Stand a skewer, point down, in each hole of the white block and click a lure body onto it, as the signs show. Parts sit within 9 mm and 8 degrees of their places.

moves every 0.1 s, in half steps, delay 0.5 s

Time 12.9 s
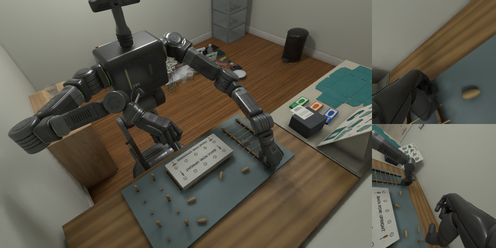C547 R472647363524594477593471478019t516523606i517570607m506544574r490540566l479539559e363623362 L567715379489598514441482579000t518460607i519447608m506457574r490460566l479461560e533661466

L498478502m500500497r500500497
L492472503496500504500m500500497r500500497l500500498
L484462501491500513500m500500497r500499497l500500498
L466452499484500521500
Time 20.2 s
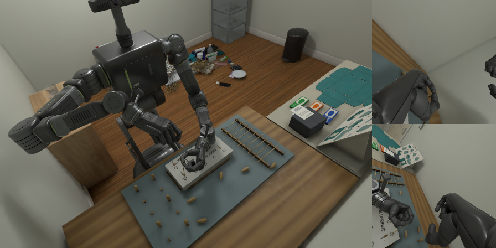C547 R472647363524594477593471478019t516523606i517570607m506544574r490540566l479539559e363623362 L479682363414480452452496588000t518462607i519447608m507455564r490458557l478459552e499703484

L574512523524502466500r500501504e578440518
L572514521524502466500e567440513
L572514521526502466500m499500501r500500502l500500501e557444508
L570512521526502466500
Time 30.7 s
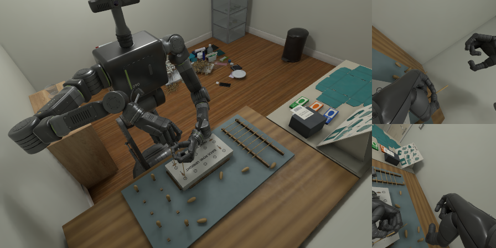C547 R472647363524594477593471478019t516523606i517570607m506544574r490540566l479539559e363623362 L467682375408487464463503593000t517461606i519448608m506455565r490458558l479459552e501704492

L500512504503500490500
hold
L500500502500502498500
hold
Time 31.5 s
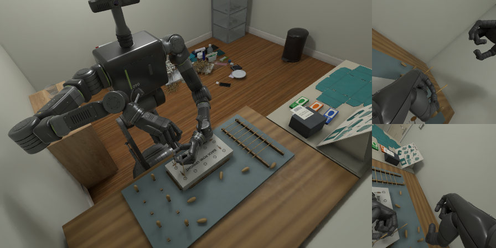C547 R472647363524594477593471478019t516523606i517570607m506544574r490540566l479539559e363623362 L468690377407499464464506593000t517461606i519448608m506455565r490458558l479459552e503704494

L504498504i500499500
Lt500502500i500498500
L517494513502498498500t500502500i500497500
L538486525507498491500t500508502i499491500m500501503r500501503l500501502
L565484533513498483500t500510500i498488500m500500506r500501504l501503503e581460532
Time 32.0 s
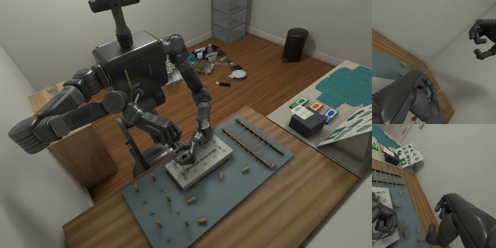C547 R472647363524594477593471478019t516523606i517570607m506544574r490540566l479539559e363623362 L468690377407500464464506593000t517461606i519448608m506455565r490458558l479459552e504704493

L583488534516498475500t500507500m500500506l500501505
L592496529520498470500m500500506
L590502523524498468500r500500502l500500503
L585506516526498466500
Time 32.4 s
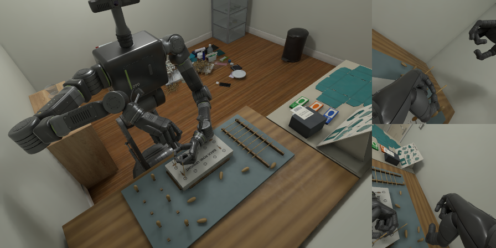C547 R472647363524594477593471478019t516523606i517570607m506544574r490540566l479539559e363623362 L470689378407501464464506593000t517464606i519446608m506455565r490458558l478459552e507702496

L585508514524496466500m500500501r500500502l500500502
L583510514524496466500m500500501r500500502
L583510516524496466500
L583508514524498466500r500500502
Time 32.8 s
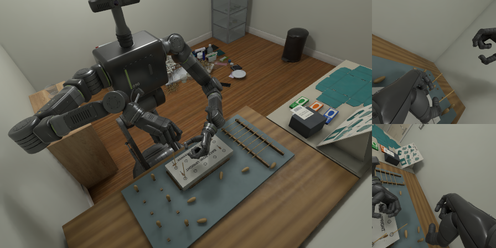C547 R472647363524594477593471478019t516523606i517570607m506544574r490540566l479539559e363623362 L487689384409522464463501593012t517472607i517435608m506456572r490459562l478461557e525691501

L583508514526498466500l501500500
L583508514526498466500
L581510514524496466500
L581510514524496466500
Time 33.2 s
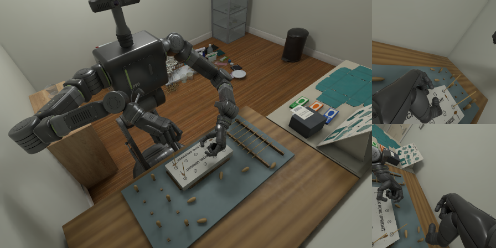C547 R472647363524594477593471478019t516523606i517570607m506544574r490540566l479539559e363623362 L504692386419548467460494591012t517472607i517434608m506456574r490459564l478461559e535680502

L581510514524498466500
L581510512524498466500
L579510512524498466500
L579510512524496466500
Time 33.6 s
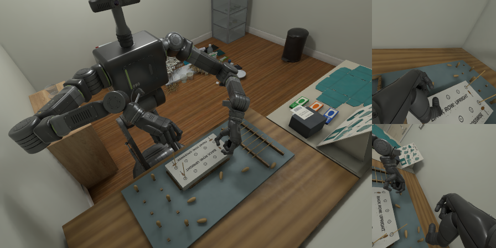C547 R472647363524594477593471478019t516523606i517570607m506544574r490540566l479539559e363623362 L522695389433571477456488589012t517472607i517434608m506456574r491459566l479461559e541671500

L579512512524496466500e510466473
L579514512526496466500
L577516510524498466500
L561524508522498468500
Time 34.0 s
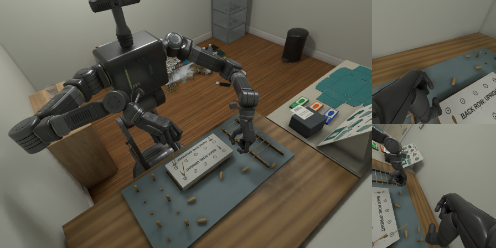C547 R472647363524594477593471478019t516523606i517570607m506544574r490540566l479539559e363623362 L540698392452587488451484586012t517472607i517434608m506456574r491459566l479461559e544665496

L534534505516498475500
L514532503511498483500
L502524502505500492500
L500510502502500496500
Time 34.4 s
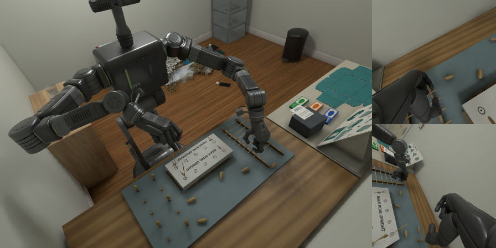C547 R472646363524594477593471478019t516523606i517570607m506544574r490540566l479539559e363623362 L557702395473596503445482582012t517472607i517434608m506456574r491459566l479461559e545659490

hold
hold
hold
hold
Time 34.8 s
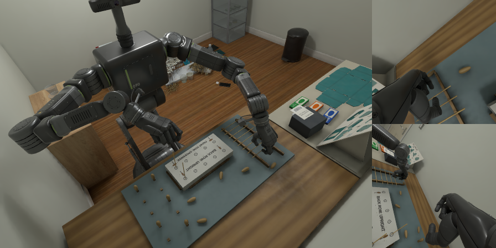C547 R472647363524594477593471478019t516523606i517570607m506544574r490540566l479539559e363623362 L565708396488598514442482579012t517472607i517434608m506456574r491459566l479461559e544659487

hold
L498496500
hold
hold
L498498500
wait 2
L500512502t500495500i501505500
L500526502
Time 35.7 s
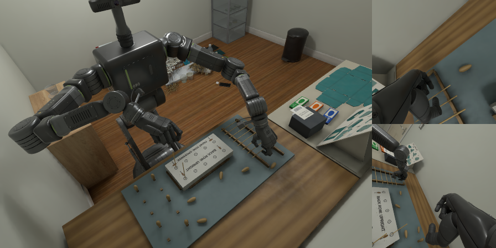C547 R472647363524594477593471478019t516523606i517570607m506544574r490540566l479539559e363623362 L564709396489598514442483579012t517472607i517434608m506456574r491459566l479461559e544659487

L498532502i501505500
L498524500t500498500i500503500
L498514500
Lt500498500
Lt500501499i500502499
Lt501498498i501504498m500500497r499500497l500500498
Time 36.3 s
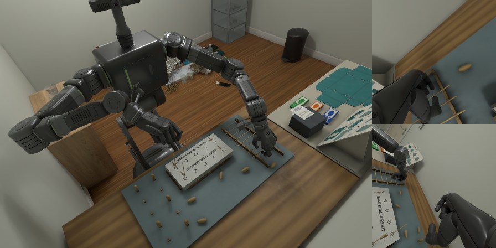C547 R472647363524594477593471478019t516523606i517570607m506544574r490540566l479539559e363623362 L565713396489598514442482579006t517468607i518439608m506456574r491459566l479461559e543661487

Lt500501500i500501500m499500500r500501500l500501500
Lt500498499i500502499m500500499r500500499l500500499
Lt500497501i500503501m500500502r500500502l500500501
Lt500496501
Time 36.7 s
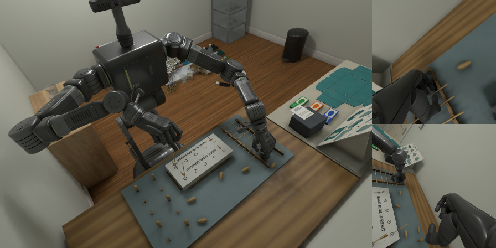C547 R472647363524594477593471478019t516523606i517570607m506544574r490540566l479539559e363623362 L564715396489598514442482579002t517466606i518441608m506456574r491459566l479461559e543662486

Lt500496501i501504501
Li501504500
Lt500496500i500503500
L498496502t500500499i500501499
L498494502t500498498i500503498m500500498r500500498l500500499
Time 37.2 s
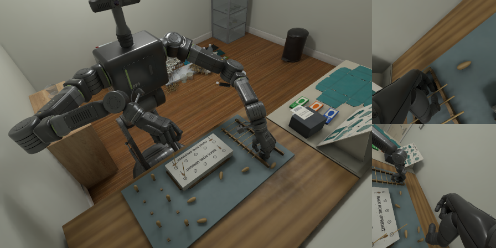C547 R472647363524594477593471478019t516523606i517570607m506544574r490540566l479539559e363623362 L564715396489598514442483579000t518464606i519445608m506456573r490460566l479461559e543662487

L498488502t501497497i501504497m500500497r500500497l501500497
L498482502m500500497
L494470500496500504500t500497498m500500497r500500497
L486458499491500511500m500500497r500500497l500500498
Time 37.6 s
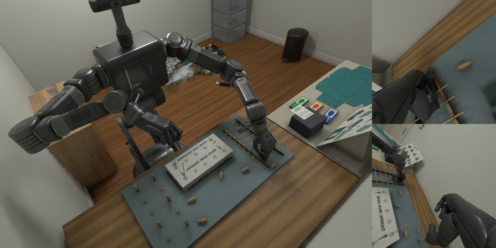C547 R472647363524594477593471478019t516523606i517570607m506544574r490540566l479539559e363623362 L565715396489598514442483579000t518461607i519447609m506456574r490460566l479461559e543662487

L474450496483498519500m500500497l500500498
L457450491480498528500t500497499m500500497r500500497l500500498
L445450488476500532500e506500522
L441450486474500532500m500500497r500499498l500499498
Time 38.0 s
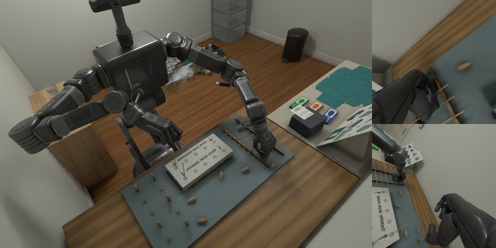C547 R472647363524594477593471478019t516523606i517570607m506544574r490540566l479539559e363623362 L564713396489598514442482579000t518460606i519448608m506456571r490460563l479461557e543661487

L443450488474500532500
L441450486474500532500
L441450486474500532500m500499499r499499499l500499499
L441454486474500532500
